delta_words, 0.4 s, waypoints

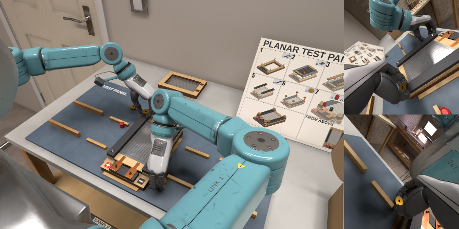R -28 591 383, 0 100 0, -31 0 -95, 18, tips 15 31 124, 24 65 125, 6 63 125. L -90 546 620, 0 100 0, -94 0 35, 16, tips 15 -31 124, 24 -61 125, 7 -64 125. Base. Camera 614, 0 67 74, 100 0 0

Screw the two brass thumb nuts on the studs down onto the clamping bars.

R up 5 close 16t501510498i499494499m500496499 L right 1 away 1 tipaway 0 close 15t499488496i499505498m500506498 B500500500
